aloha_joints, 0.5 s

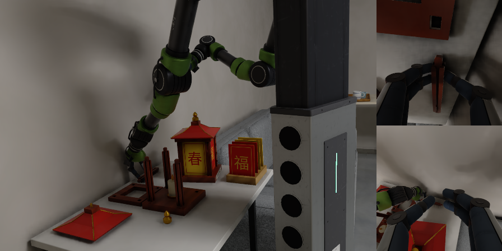R joints 0 14 105 65 -106 53, 599 -48 1217, 54 54 -64, 71 -71 0, 13, tips 0 -16 145, 12 14 146, -12 14 146. L joints -7 22 35 -31 -20 -120, 610 153 818, 8 -19 -98, 92 39 0, 13, tips 0 14 143, 12 -17 146, -12 -16 146. Torso joints 841. Base. Camera -578 819 1299, 77 -61 -19, -64 -77 -8
[-0.117, 0.393, 0.619, -0.549, -0.354, -2.092, 0.11, 0.000, 0.014, 0.143, 0.012, -0.017, 0.146, -0.012, -0.016, 0.146, -0.005, 0.245, 1.831, 1.126, -1.842, 0.926, 0.10, 0.000, -0.016, 0.145, 0.012, 0.014, 0.146, -0.012, 0.014, 0.146, 0.841, 0.000, 0.000, 0.000]

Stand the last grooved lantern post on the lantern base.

[-0.125, 0.306, 0.844, -0.435, -0.480, -2.235, 0.00, 0.000, 0.000, 0.138, 0.012, -0.003, 0.142, -0.012, 0.000, 0.140, -0.005, 0.243, 1.835, 1.126, -1.843, 0.927, 0.10, 0.000, -0.016, 0.145, 0.012, 0.015, 0.147, -0.012, 0.015, 0.147, 0.841, 0.000, 0.000, 0.000]
